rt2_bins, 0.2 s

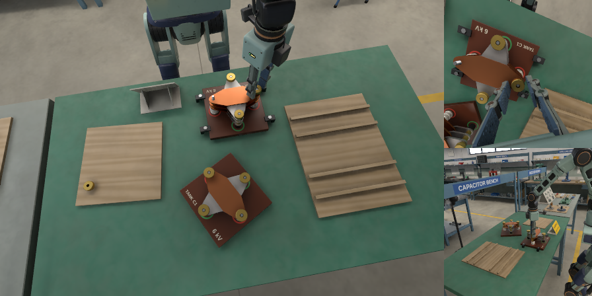R 432 180 113, 1 0 -100, -58 81 0, 37. Base. Camera 766 32 602, -33 3 -94, 17 98 -3

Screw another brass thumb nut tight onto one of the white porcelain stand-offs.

0 128 128 128 127 130 218 186 128 128 128
